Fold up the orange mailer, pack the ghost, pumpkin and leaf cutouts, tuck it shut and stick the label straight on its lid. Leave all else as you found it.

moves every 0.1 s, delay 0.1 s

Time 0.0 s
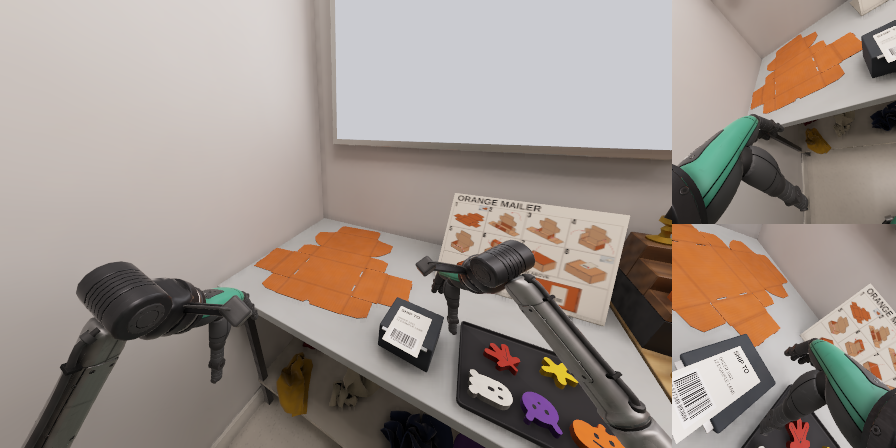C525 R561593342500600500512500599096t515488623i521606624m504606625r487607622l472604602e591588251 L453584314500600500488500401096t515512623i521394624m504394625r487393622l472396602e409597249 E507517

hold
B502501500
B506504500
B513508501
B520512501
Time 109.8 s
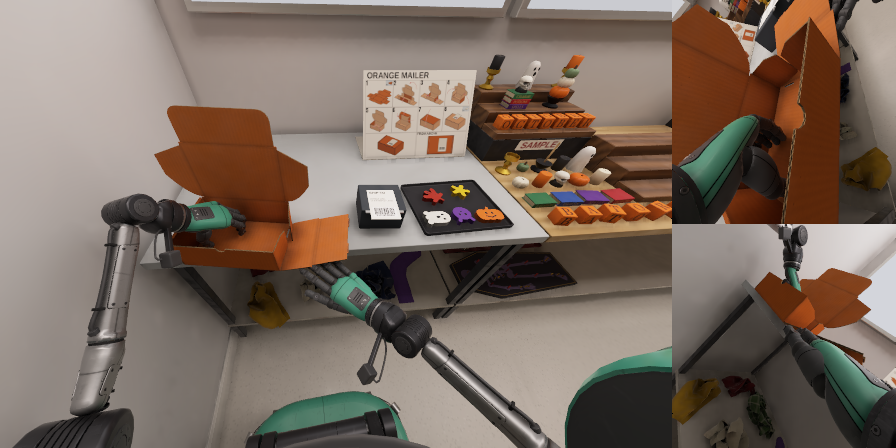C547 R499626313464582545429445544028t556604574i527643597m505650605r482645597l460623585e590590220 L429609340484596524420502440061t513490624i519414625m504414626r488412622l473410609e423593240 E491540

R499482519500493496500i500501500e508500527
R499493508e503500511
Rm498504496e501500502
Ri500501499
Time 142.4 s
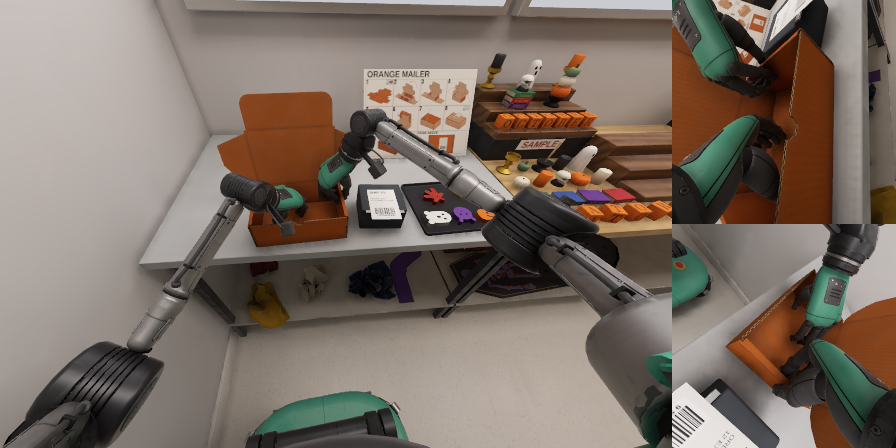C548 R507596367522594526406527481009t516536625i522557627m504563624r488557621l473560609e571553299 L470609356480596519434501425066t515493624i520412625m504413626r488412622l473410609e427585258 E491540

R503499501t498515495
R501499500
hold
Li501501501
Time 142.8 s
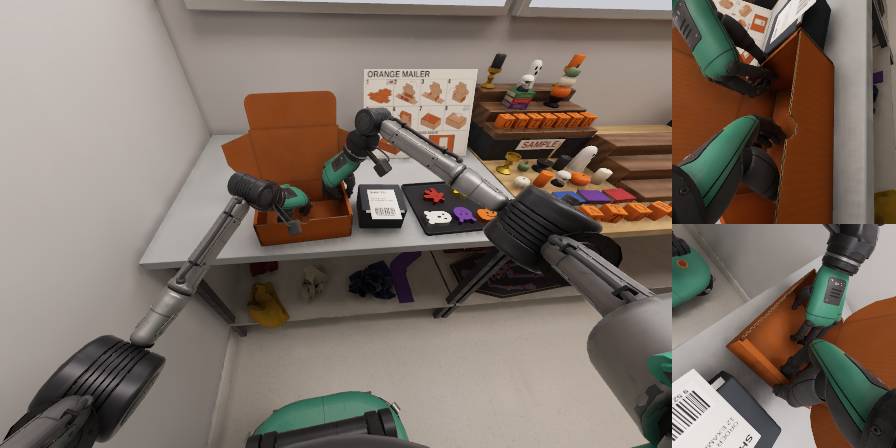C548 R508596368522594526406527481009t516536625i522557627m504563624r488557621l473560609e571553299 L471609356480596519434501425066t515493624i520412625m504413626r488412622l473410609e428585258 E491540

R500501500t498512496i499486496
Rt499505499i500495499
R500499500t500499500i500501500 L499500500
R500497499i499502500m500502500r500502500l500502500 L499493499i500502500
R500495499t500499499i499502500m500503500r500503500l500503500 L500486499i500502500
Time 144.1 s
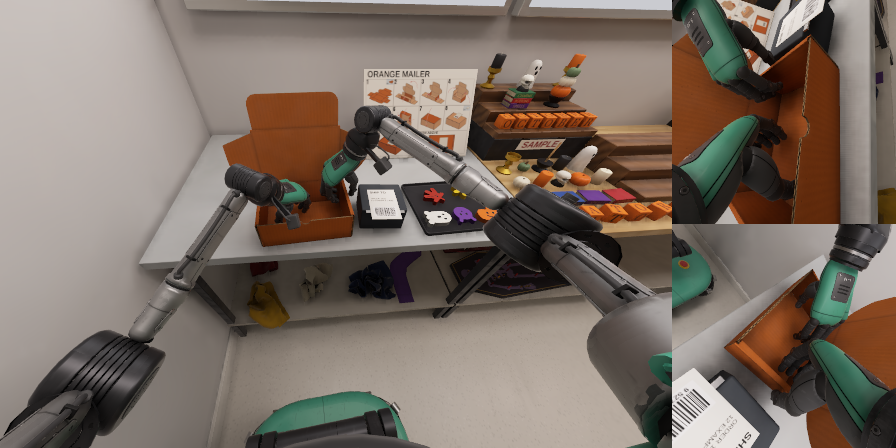C548 R508595368522594526406528480028t515527624i521569626m504571625r488566622l472568609e571552300 L471605356480596518434500425066t515493624i521413626m504413626r488412622l473410609e427584259 E491540

Rt500501500i500498500m500496500
Rm500496500
hold
hold
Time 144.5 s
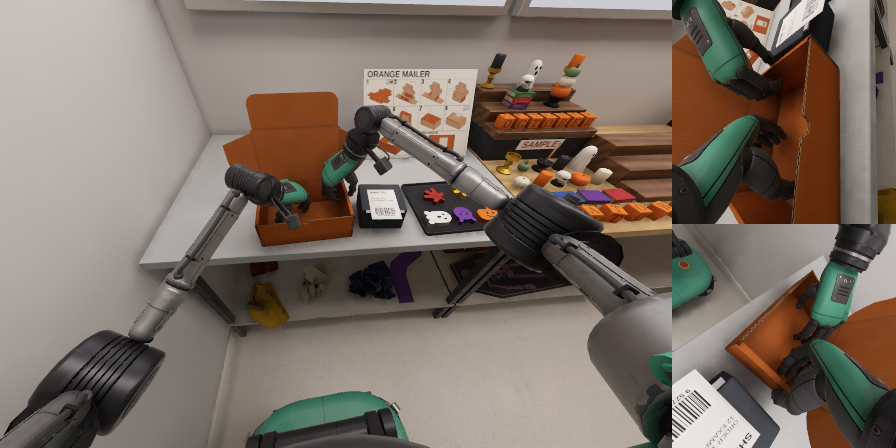C548 R508595367522594526406528480023t515528624i521566626m504566625r488565622l472568609e572552300 L471605356480596518434500425066t515493624i521413626m504413626r488412622l473410609e427584259 E491540

R500497500 L500497500
R500490500e495497497 L500491500e500490500
R500481500e491491494 L500481500e500479499
R500474499501500500500e489484492 L500473499e500471498
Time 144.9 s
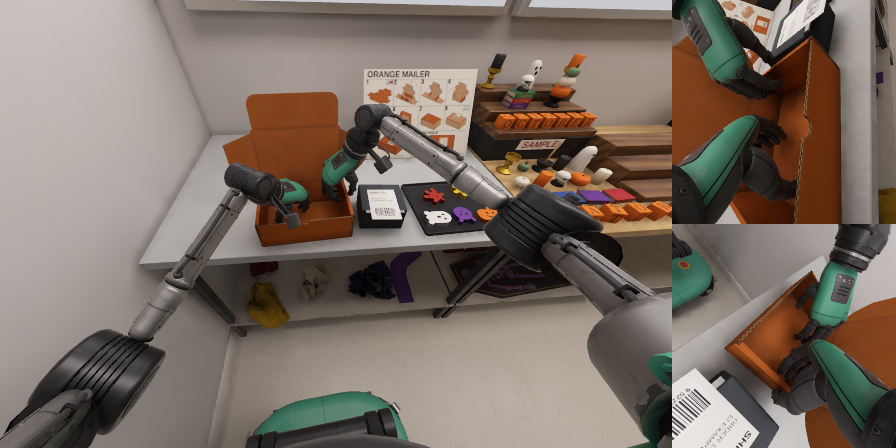C547 R508594368522594526406528480022t515528624i521566626m504565625r488565622l472568609e570552299 L471604357480596518434500425066t515493624i521413626m504413626r488412622l473410609e427582260 E491540

R500472498e489481493 L500472498e500470498
R500473499e490480494 L500473499e501471498
R500477500e490479494 L500477500e501473498
R500481500e491480494 L500481500e502474497
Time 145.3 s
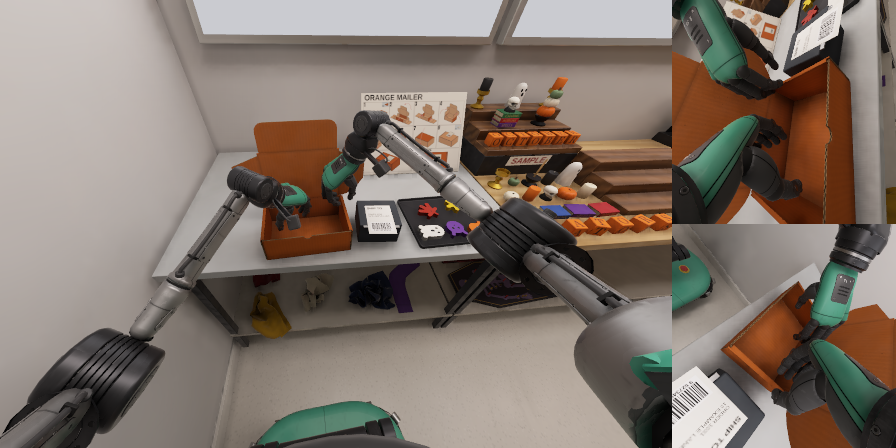C545 R508593372522594527406528480022t515528624i521566626m504565625r488565622l472568609e565555301 L470603361480596519434500425066t515493624i521413626m504413626r488412622l473410609e427581264 E491540

R500480500e490479495 L500481500e502474497
R500481499499500500500e490480494 L500482500e502474497
R500488499e490483494 L501487500e502477496
Re492493496 L500496499
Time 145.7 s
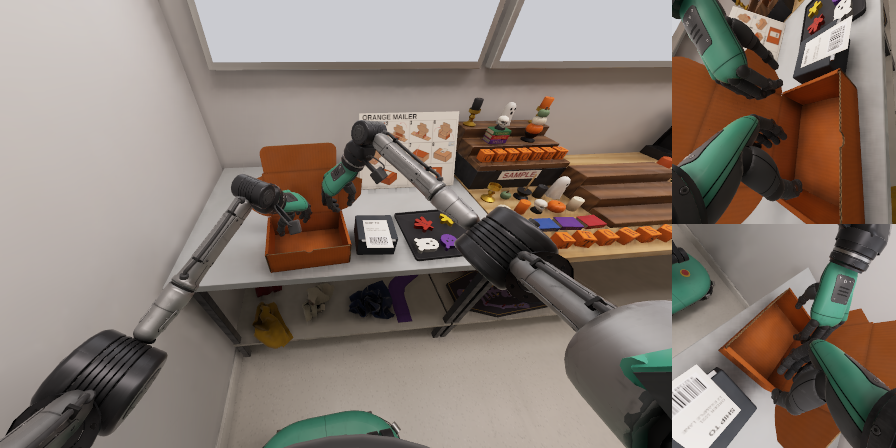C543 R507596376522594526406528480022t515528624i521566626m504565625r488565622l472568609e560558302 L469606364480596518434500425066t515493624i521413626m504413626r488412622l473410609e427581266 E491540

hold
hold
hold
hold
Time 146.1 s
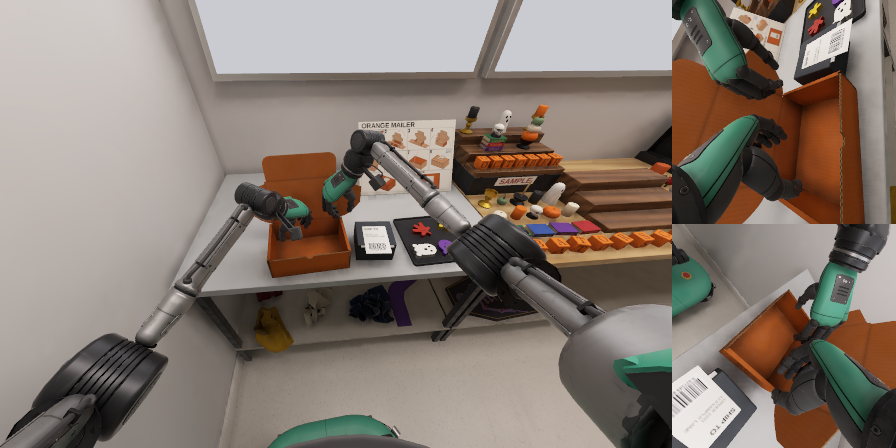C543 R507598376522594526406528480022t515528624i521566626m504565625r488565622l472568609e559560302 L469609365480596518434500425066t515493624i521413626m504413626r488412622l473410609e427582266 E491540

hold
R500499498 L500499499 B501500500
R500499497 L501499497 B502500500
R501500496 L501500496 B504499501
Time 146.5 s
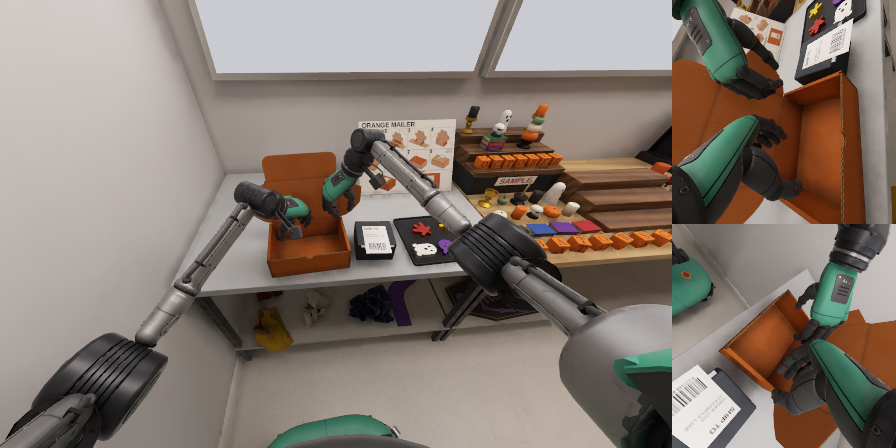C543 R507598376522594526406528480022t515528624i521566626m504565625r488565622l472568609e560560302 L469608365480596518434500425066t515493624i521413626m504413626r488412622l473410609e427583266 E491540

R501500495 L501500495 B506499501
R502500493500501500500 L501499493 B508498502
R503499492 L502499492 B509498502
R503499490 L502499490 B510498502
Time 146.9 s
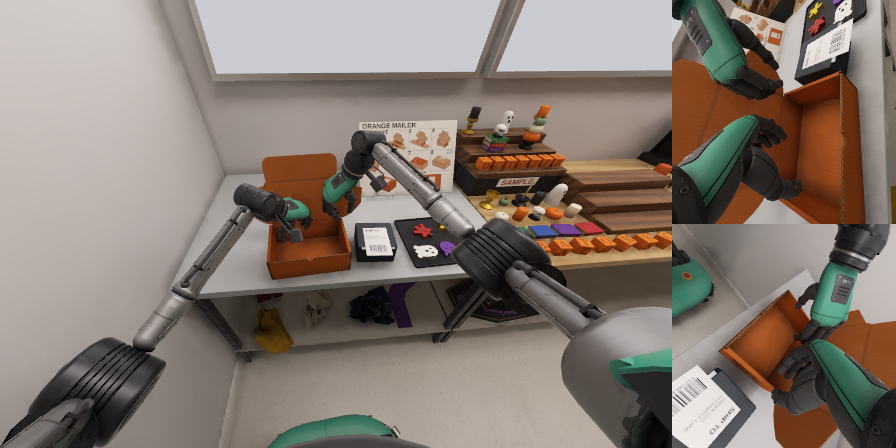C543 R508598373522594526406528481022t515528624i521566626m504565625r488565622l472568609e563563301 L470608362479596518434500425066t515493624i521413626m504413626r488412622l473410609e426584264 E491540

R503499488 L503500488500501500500 B511498502
R502499486500501500500 L503500487 B513498503
R502500486 L502500487 B514498503
R503500486 L502500486 B515498503
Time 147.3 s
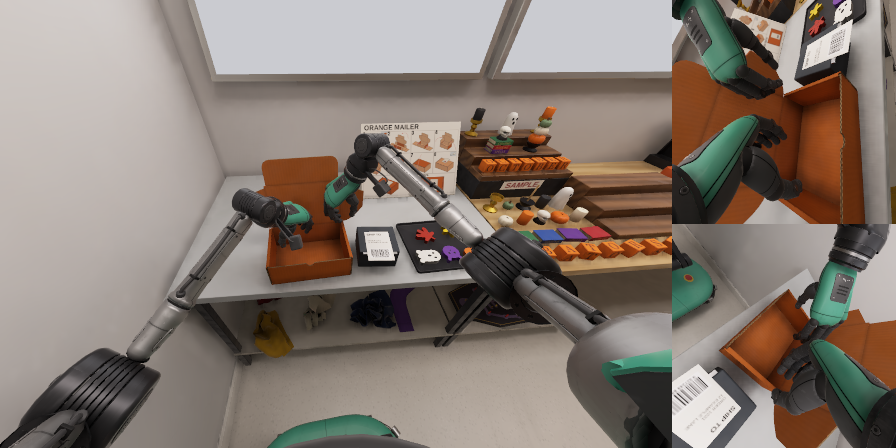C543 R508598368522594526406528481022t515528624i521566626m504565625r488565622l472568609e567566299 L471608357480596519434501425066t515493624i521413626m504413626r488412622l473410609e424586261 E491540

R504500485 L502499486499501500500 B516497503
R504499483500501500500 L504499484 B516497503
R504499483 L504499484 B517497503
R503499483499501500500 L503500483500501500500 B517497504
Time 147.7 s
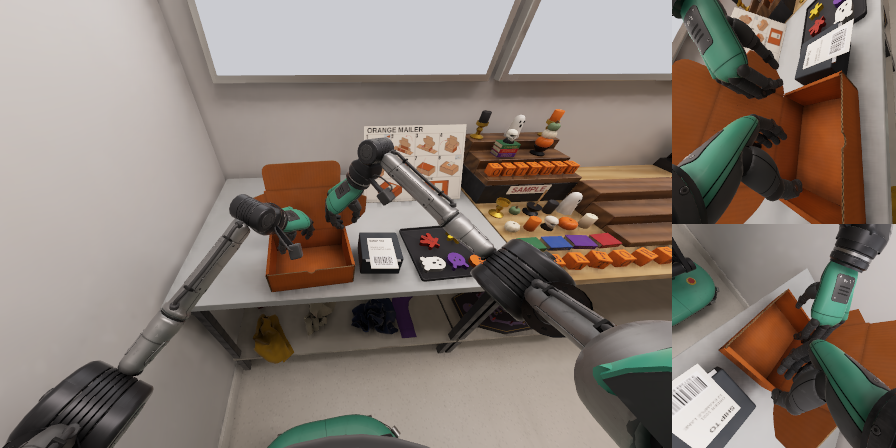C543 R510598361523594526406528482022t515528624i521566626m504565625r488565622l472568609e572569295 L472608351480596518433500426066t515493624i521413626m504413626r488412622l473410609e423588257 E491540

R503499483499501500500 L502499483 B517497504
R503500483 L502500484 B517497504
R503499482500501500500 L503500483 B517497503
R503499483 L503499484500501500500 B517497503
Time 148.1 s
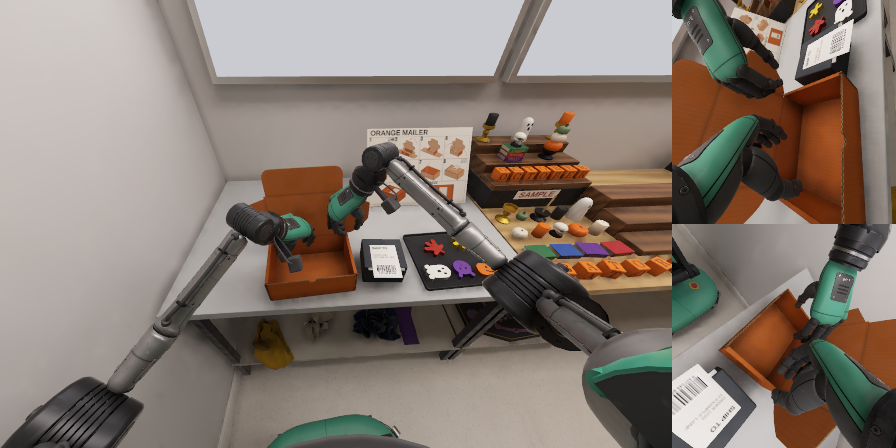C543 R511598354523594525405528483022t515528624i521566626m504565625r488565622l472568609e576571292 L473608344480596519432500426066t515493624i521413626m504413626r488412622l473410609e421590253 E491540

R503500484500501500500 L503499485 B516497503
R503500484 L502499485 B515497503
R503499485 L502500486 B514497503
R503499486 L502499487500501500500 B513498503
